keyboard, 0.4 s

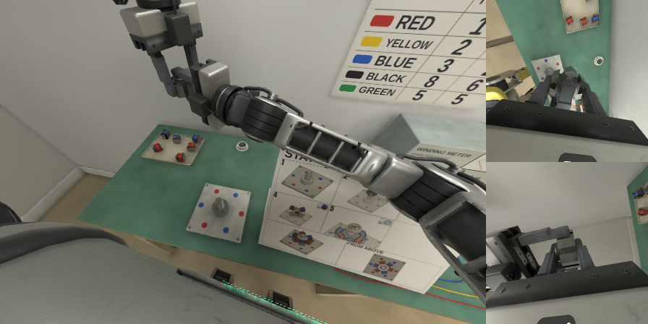R -131 163 350, -79 -1 62, 0 100 1, 32. L -126 163 347, 1 100 2, 62 -2 79, 56. Base. Head 18 51. Camera 1302, 0 78 63, 100 0 0

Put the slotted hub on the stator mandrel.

R> d1 s1 z18 L> x10
